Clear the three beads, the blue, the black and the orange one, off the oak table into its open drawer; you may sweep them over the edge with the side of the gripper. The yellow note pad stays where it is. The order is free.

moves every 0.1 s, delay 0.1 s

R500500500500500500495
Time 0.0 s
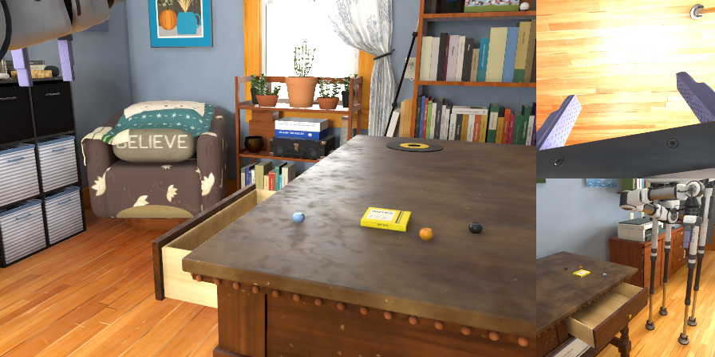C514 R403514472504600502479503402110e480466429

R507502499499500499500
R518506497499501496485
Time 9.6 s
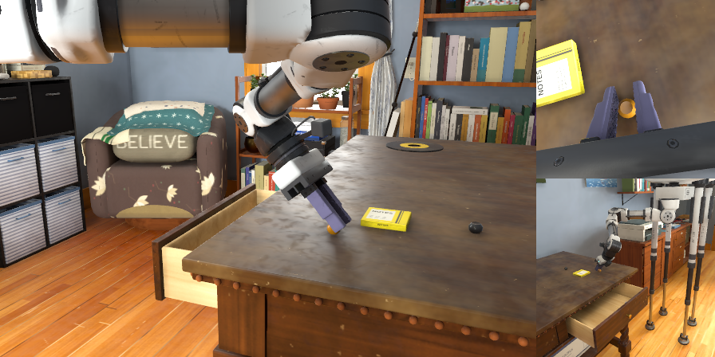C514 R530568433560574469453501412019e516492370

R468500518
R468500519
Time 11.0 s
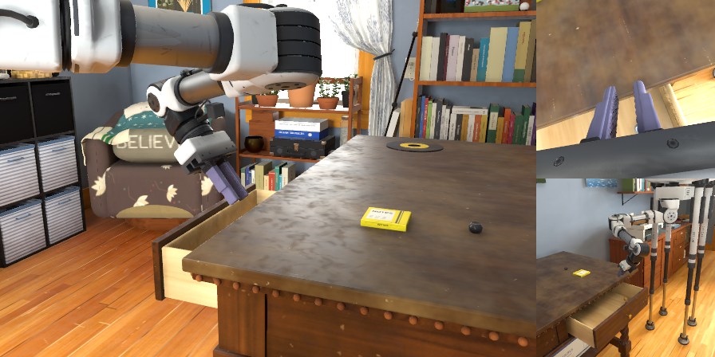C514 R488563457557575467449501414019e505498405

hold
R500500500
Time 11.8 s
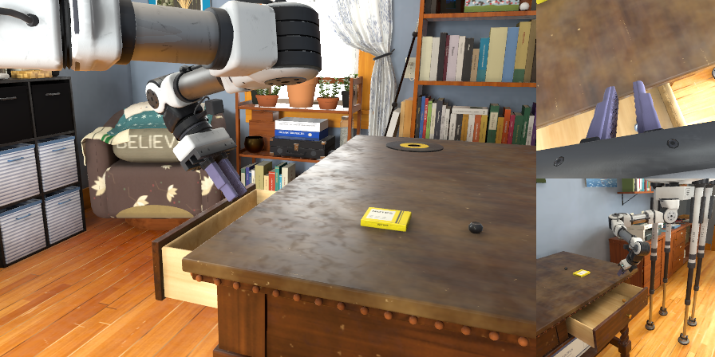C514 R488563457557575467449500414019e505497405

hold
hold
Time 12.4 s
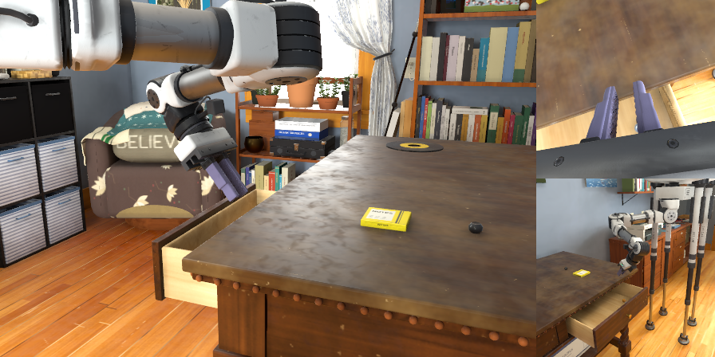C514 R489562457558575468451500413019e506497404

R544482485501485501500e517457457
R549482483501483502500e515456451
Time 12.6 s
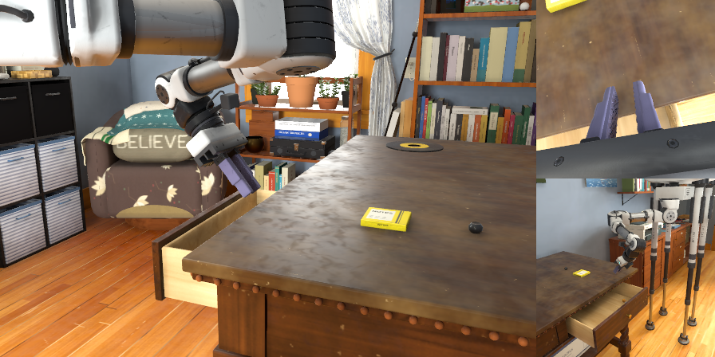C514 R496559455559576472458500409019e509493397

R550484482501482502500e513465444
R551489482501482500500e510479444
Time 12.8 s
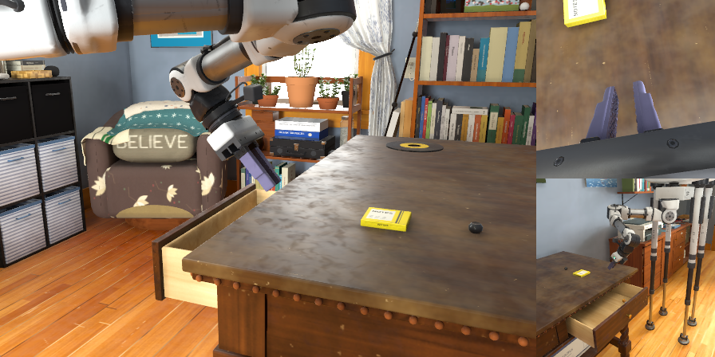C514 R506555451561576480469500405019e512483388

R552492482501481498500e506482444
R552496482501481497500e502484446
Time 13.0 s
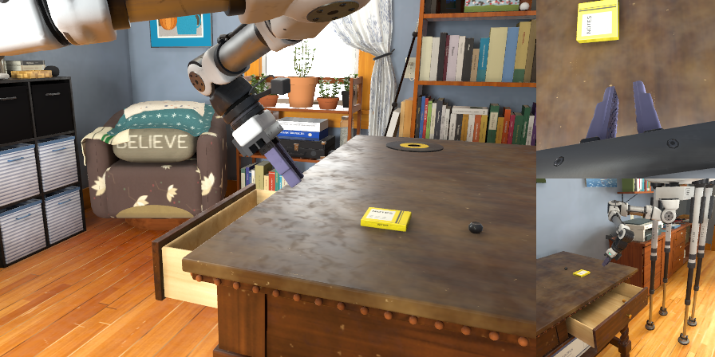C514 R517553447562577489481500402019e515479376

R552498481501482497500e499487447
R552500482501482497500e497491448
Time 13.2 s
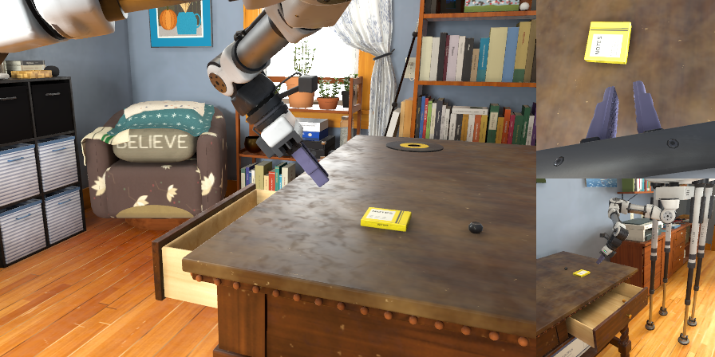C514 R527552444565576497495501400019e515475365

R552499482501481497500e494492451
R552499481501481497500
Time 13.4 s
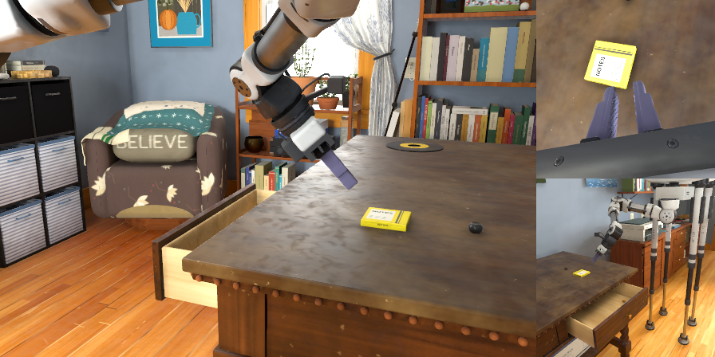C514 R538552440566575506507501400019e515473355

R552499481501482497500
R552499482501482497500
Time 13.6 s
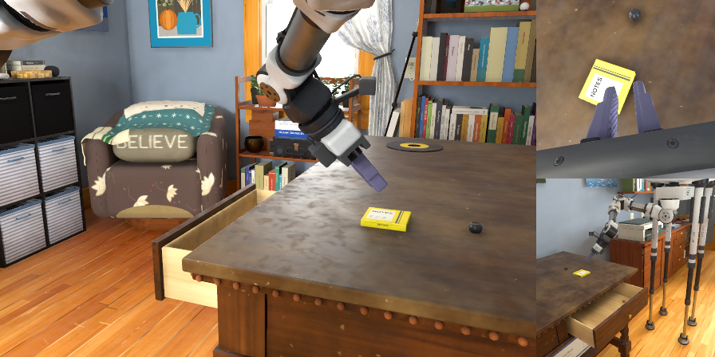C514 R548552436566574515521501402019e513472345

R549500483501482497500
R542499485501485497500e492496478
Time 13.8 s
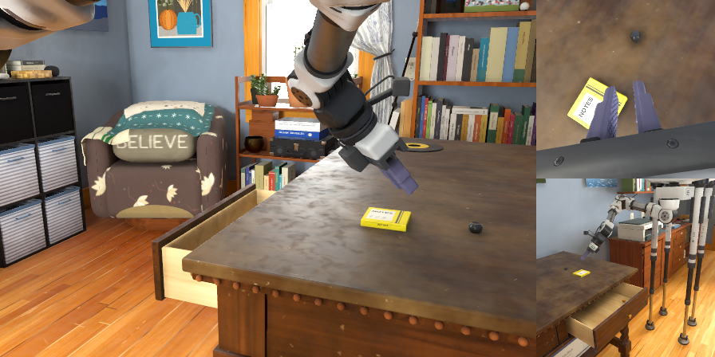C514 R559552432565572523533501406019e511471337

R532499489501489498500
R518499494500494499500
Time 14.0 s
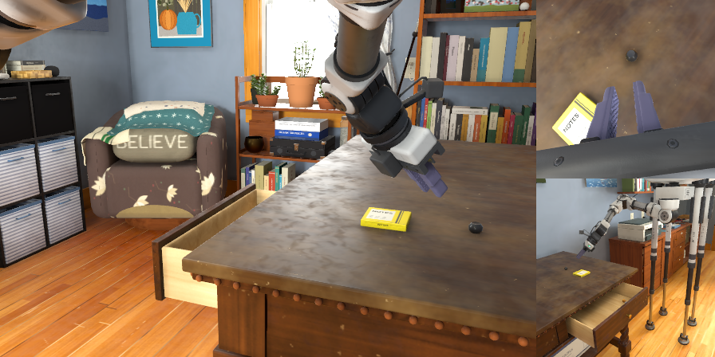C514 R568552429563571531544500410019e509471332

hold
hold
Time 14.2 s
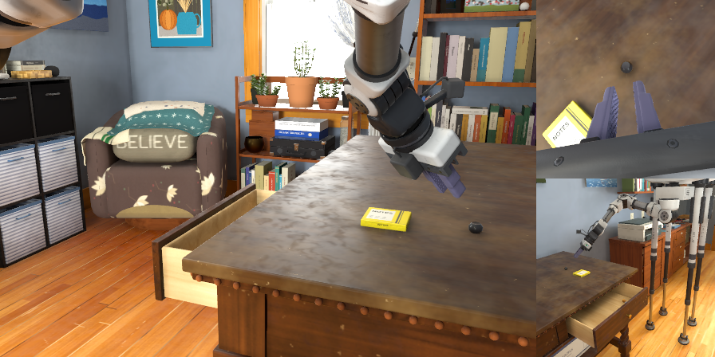C514 R572552427562571534548500412019e509470331

hold
hold
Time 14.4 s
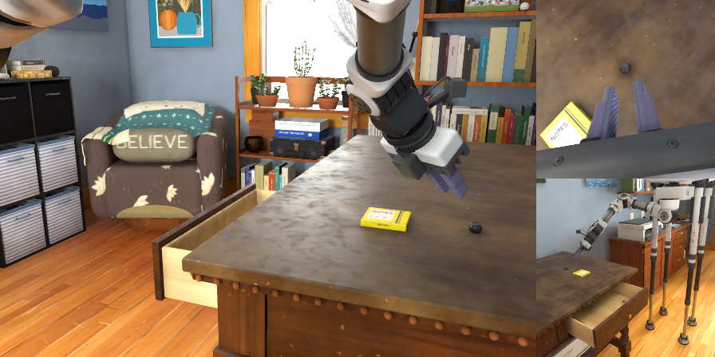C514 R572552427562571534548500412019e509470331

hold
R499501501
hold
R499501501
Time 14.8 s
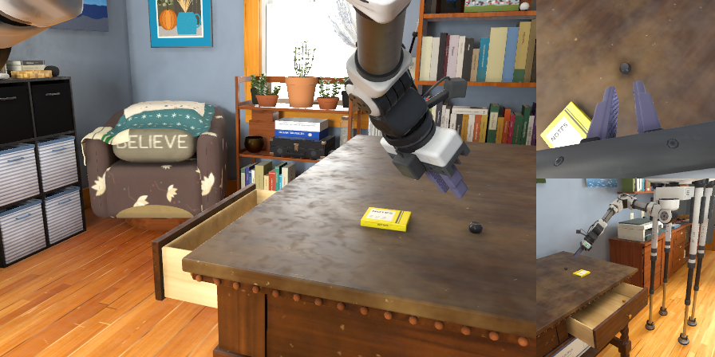C514 R572552427562571534548500412019e509470331

hold
hold
R510506506
